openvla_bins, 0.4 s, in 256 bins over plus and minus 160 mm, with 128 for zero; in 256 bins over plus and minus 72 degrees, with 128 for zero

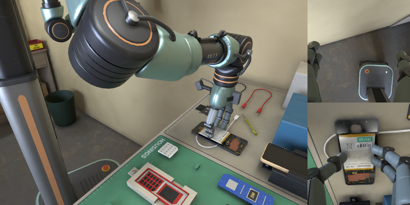R 181 76 600, -1 86 51, 65 -39 65, 41, tips 0 -29 145, 12 29 147, -12 29 147. L -98 -358 1064, 31 69 65, 54 44 -72, 126, tips 0 75 145, 12 -74 147, -12 -74 147. Base. Camera 398, 0 -86 -51

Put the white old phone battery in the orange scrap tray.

128 126 126 128 128 128 53 128 128 128 128 128 128 128 128 128 128 128 128 128 128 128 255 128 128 128 128 128 128 128 128 128 128 128 128
